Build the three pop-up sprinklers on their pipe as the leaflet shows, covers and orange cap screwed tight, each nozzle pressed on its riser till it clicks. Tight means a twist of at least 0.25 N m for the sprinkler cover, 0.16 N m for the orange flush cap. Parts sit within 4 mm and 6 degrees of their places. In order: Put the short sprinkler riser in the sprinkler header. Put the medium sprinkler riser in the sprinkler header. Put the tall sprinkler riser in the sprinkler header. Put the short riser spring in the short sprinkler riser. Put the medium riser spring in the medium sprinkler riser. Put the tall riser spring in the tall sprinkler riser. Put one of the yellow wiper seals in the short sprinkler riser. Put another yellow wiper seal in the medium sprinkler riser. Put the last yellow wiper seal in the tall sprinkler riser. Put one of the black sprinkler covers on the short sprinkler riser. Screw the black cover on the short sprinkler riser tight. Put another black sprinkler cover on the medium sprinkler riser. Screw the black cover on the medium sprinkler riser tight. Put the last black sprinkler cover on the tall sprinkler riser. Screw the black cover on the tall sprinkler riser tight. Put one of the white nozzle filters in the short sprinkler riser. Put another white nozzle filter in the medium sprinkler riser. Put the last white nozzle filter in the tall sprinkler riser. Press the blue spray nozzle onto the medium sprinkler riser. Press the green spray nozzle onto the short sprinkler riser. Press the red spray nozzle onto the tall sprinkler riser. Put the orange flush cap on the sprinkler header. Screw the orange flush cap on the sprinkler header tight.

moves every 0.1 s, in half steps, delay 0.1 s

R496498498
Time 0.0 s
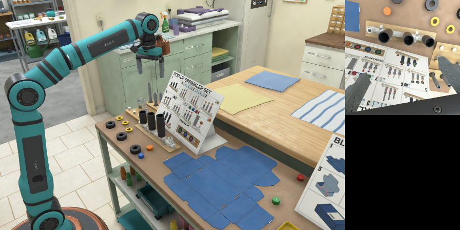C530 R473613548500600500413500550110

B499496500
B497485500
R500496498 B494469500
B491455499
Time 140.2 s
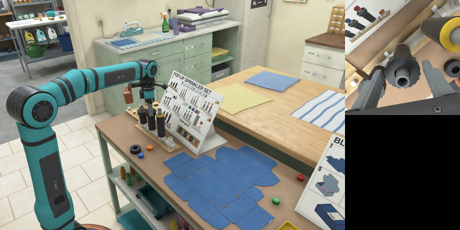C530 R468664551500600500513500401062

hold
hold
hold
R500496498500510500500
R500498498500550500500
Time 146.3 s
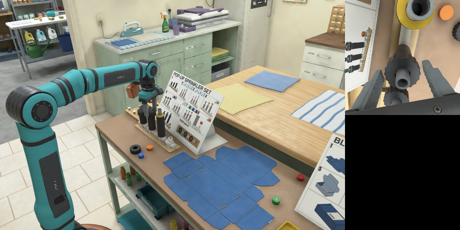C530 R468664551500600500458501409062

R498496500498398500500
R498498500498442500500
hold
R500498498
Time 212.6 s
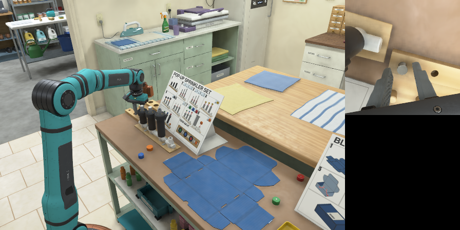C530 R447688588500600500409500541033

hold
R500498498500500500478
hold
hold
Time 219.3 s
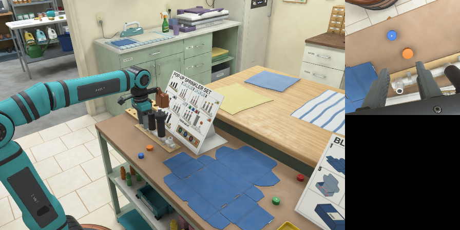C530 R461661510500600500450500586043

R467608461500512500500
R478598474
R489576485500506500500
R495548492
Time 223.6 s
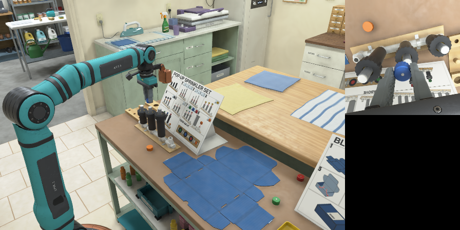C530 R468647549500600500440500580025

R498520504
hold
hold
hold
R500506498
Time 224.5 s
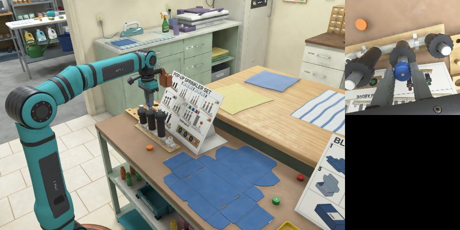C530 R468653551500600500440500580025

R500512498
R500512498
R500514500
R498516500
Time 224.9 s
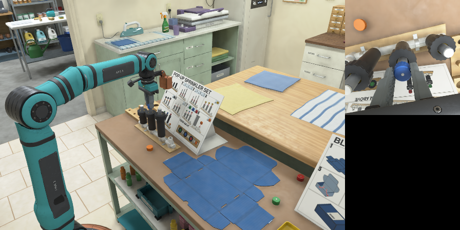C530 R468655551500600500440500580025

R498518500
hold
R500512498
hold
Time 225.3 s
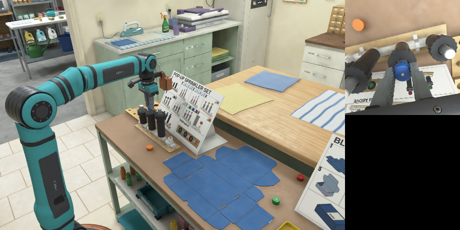C530 R468656551500600500440500580025

hold
R500504498
R500500498
R500496498
R500492498
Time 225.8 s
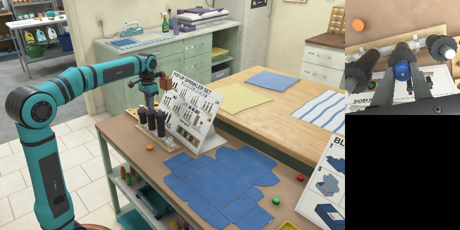C530 R468656551500600500440500580025

hold
hold
hold
R498494498500500500517
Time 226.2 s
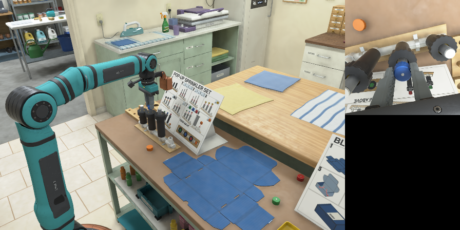C530 R468656551500600500440500580025

hold
hold
hold
R500490500
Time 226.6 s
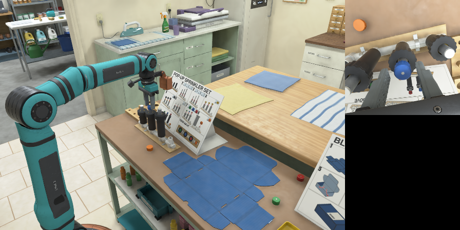C530 R468655551500600500440500580042

R500474500
R507456491
R518440476
R540440454
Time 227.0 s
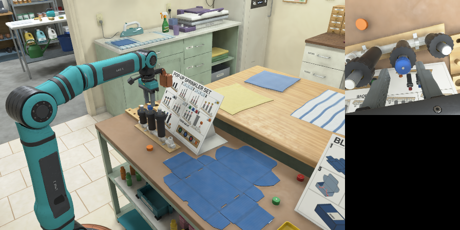C530 R468651550500600500440500580042

R563450432
R579468415
R586480406
R588490404
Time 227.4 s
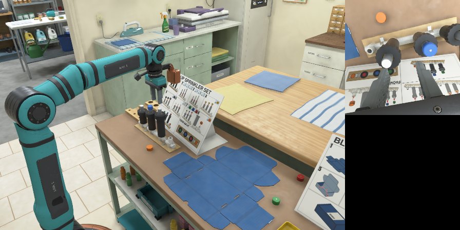C530 R480643539499600500440499580042

R590498404
R590504404
R590506404
R590510406
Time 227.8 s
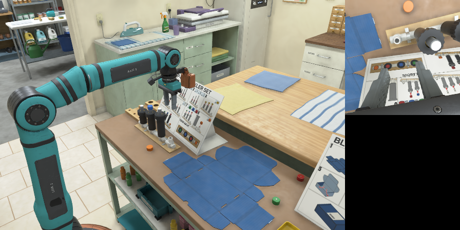C530 R496643522499600501440499580042

R590512406
R590514406
R588514404
R588516404
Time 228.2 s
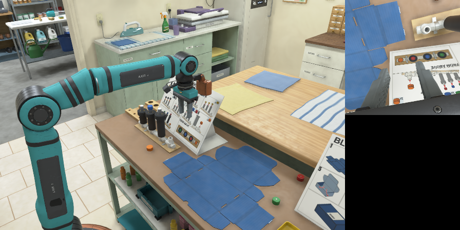C530 R512645506499600501440499580042

R588518406
R588520406
R586522406
R586524406
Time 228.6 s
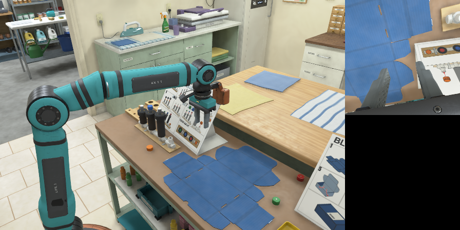C530 R528649489499600501440499580042

R586524406
R588526406
R587528408
R587530408
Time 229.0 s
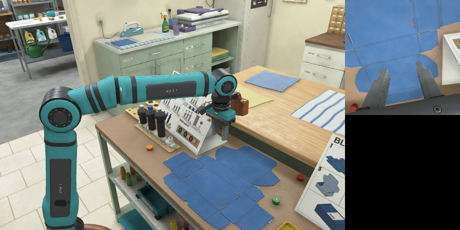C530 R544653473499600501440499580042

R585532409
R585532409
R585536411
R585538411
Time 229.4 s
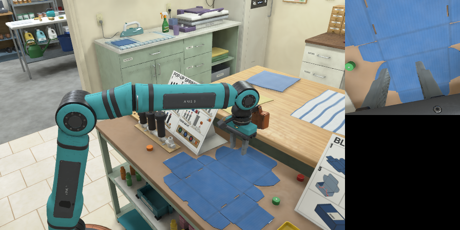C530 R560659457499600501440499580042

R583544413
R581550413
R577554415
R572562422
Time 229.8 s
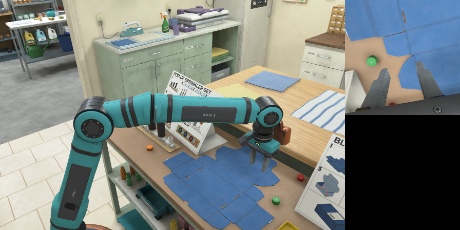C530 R575668441499600501440499580042

R563570432
R546572450
R528562470
R511540485
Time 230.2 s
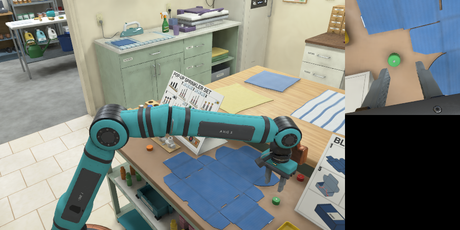C530 R586681430499600500440499580042

hold
R498502498
hold
hold
R501512494
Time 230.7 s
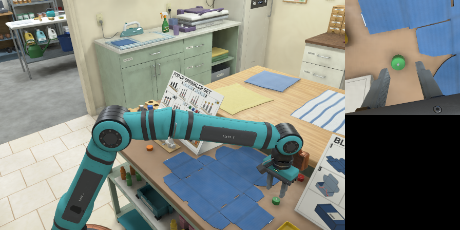C530 R587685429500600500440500580042

R505528490
R507538489
R505538494
R502532498
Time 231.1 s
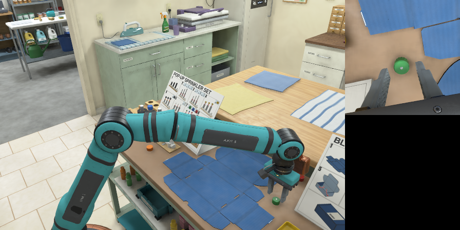C530 R589690427500600500440500580042

R498526498
R498516498
hold
hold
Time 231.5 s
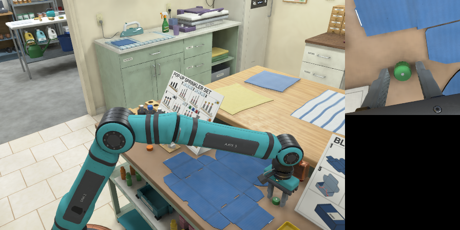C530 R589695427500600500440500580042

hold
hold
hold
R498496500
R498494500
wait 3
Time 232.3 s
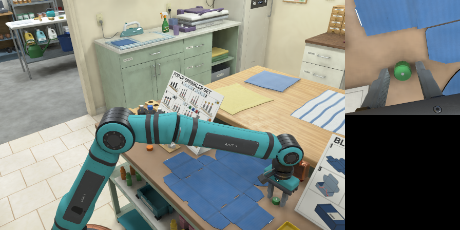C530 R589694427500600500440500580042

R498498500500500500471
hold
hold
hold
R498494498
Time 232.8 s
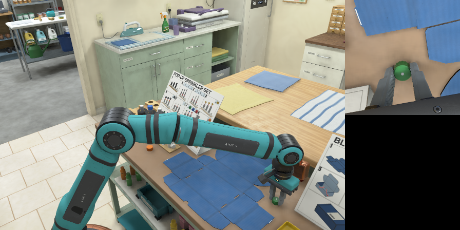C530 R589694427500600500440500580026

R496476500
R494454502
R485422511
R474404524
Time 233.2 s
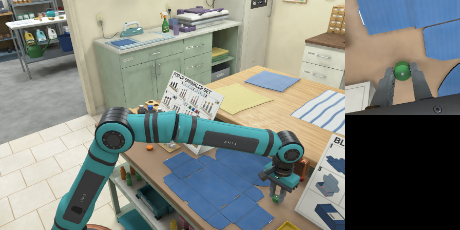C530 R589690428500600500440500580025

R457396542
R441402559
R430414572
R422424579
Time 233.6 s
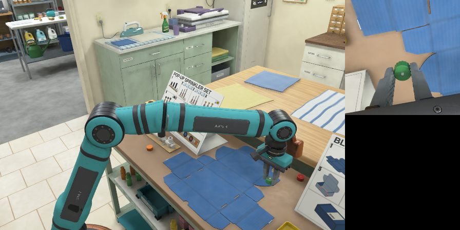C530 R581673435500600500440500580025

R419436583
R415444585
R413450590
R411454590
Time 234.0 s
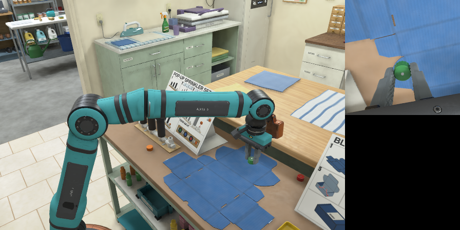C530 R567662450500600500440500580025

R411458590
R411462592
R409466592
R409468592
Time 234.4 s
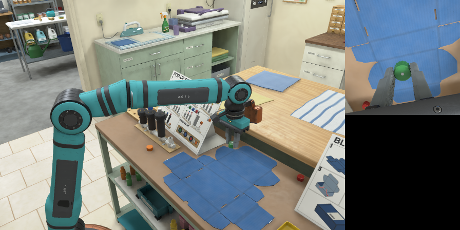C530 R551655467500600500440500580025

R409470592
R409472592
R408474594
R408476594
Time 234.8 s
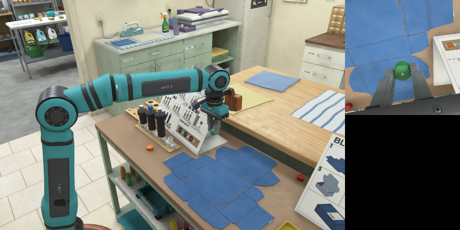C530 R536650483500600499440500580025

R408478594
R410480594
R410482594
R408484594
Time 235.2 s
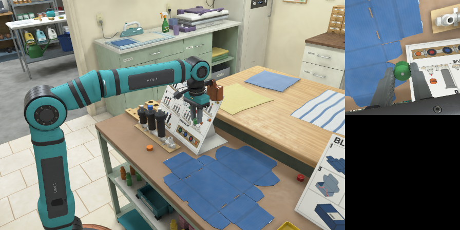C530 R520647500500600499440500580025

R408486594
R408486594
R408488596
R408490596
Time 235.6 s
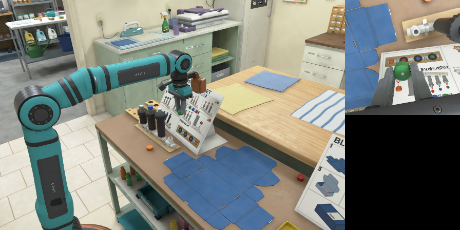C530 R504645517500600499440500580025

R406492596
R408494596
R408496596
R408498596
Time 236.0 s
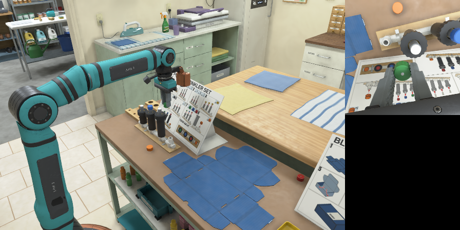C530 R487644534500600499440501580025

R408502596
R408506596
R410514596
R412520594
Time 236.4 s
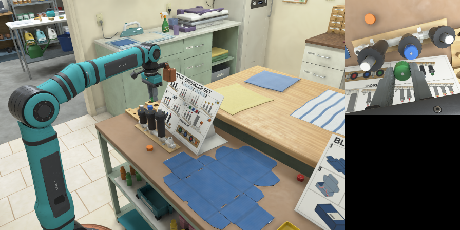C530 R473644549500600499440501580025

R417534585
R428544574
R450550550
R474546528
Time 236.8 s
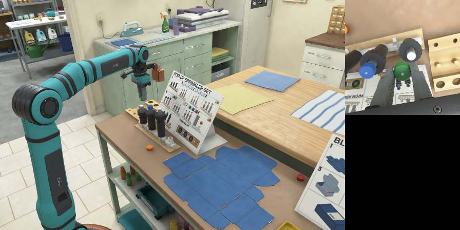C530 R457651566500600499440500580025

R491530509
hold
hold
hold
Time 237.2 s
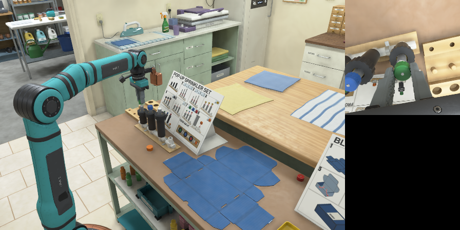C530 R455656568500600500440500580025

hold
hold
R502498498
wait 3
R500508496
R500516496
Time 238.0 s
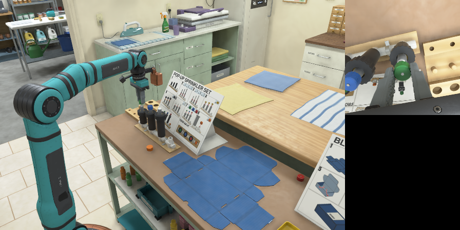C530 R455656568500600500440500580025

R500520496
R498516498
R498512498
R498512498
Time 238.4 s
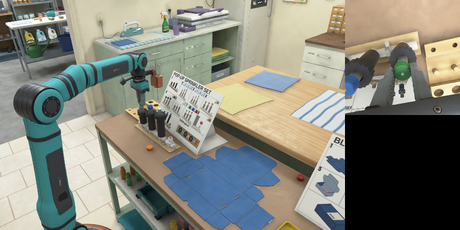C530 R455660568500600500440500580025

R500512498
R500514498
R500516500
R500518500
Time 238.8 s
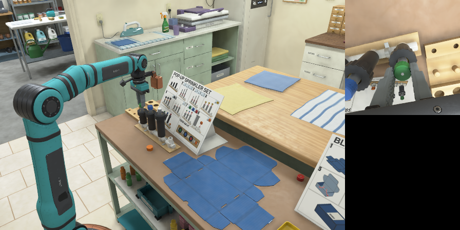C530 R455661568500600500440500580025

hold
R500512498
hold
hold
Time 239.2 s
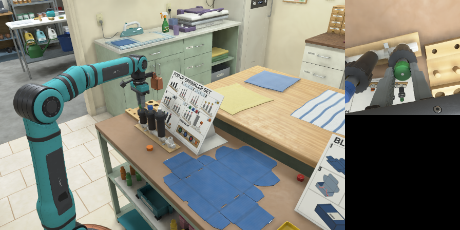C530 R455662568500600500440500580025

R500504498
R500500498
R500496498
R500492498
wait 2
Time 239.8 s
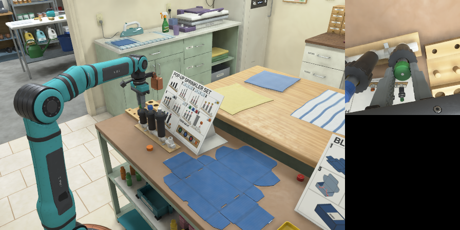C530 R455662568500600500440500580025

hold
R500494498500500500517
hold
hold
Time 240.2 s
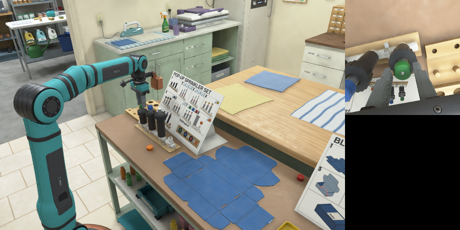C530 R455662568500600500440500580042

hold
R498496498
R498482498
R500462496
R511440485502500498500
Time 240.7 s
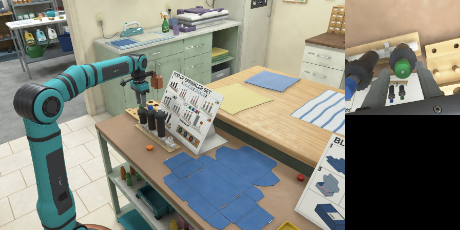C530 R455660568500600500440500580042

R526428470
R550428446504500496500
R570440424504502496500
R585458411503502494500
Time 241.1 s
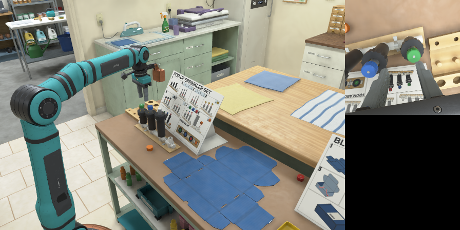C530 R461649562501600501440500580042

R592474406
R596486406503502494500
R599494407503502494500
R601498407503502492500
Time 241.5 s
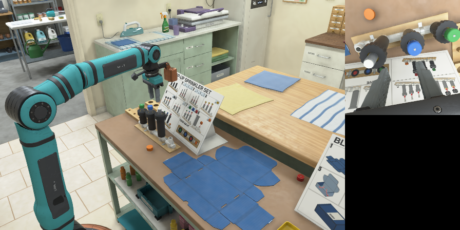C530 R477644546504600504441499580042

R603502411503502492500
R605504413503502492500
R605508413505502492500
R605510415505502492500
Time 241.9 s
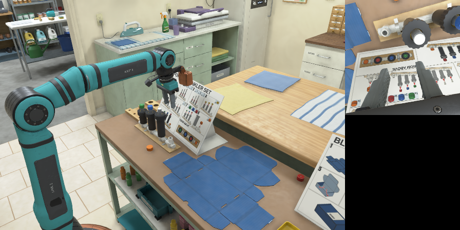C530 R496645530508599507442499581042

R605512417505502490500
R608514419503502490500
R610516420503502490500
R610518420505502490500
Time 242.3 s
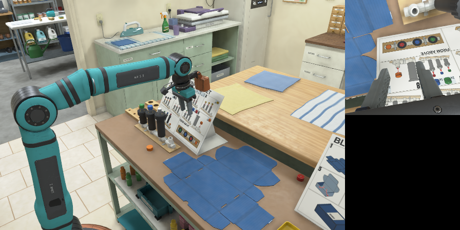C530 R515647516513599510443499582042

R610518422505502490500
R610518424505502490500
R612520426505502492500
R612522426505502492500
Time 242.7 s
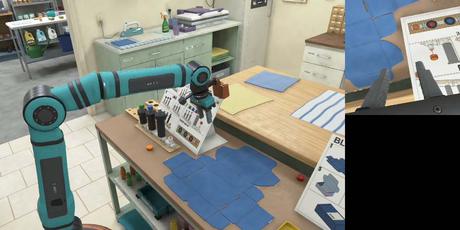C530 R535650502518597513443499582042

R612524428505502490500
R613524430503502490500
R613526432503502490500
R615526432505504492500
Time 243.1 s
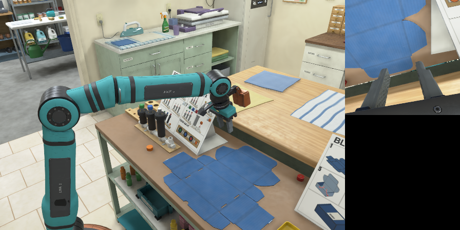C530 R555655490523596516444499583042

R615528434505504492500
R615528434505502490500
R615530438503502490500
R613532438503502492500
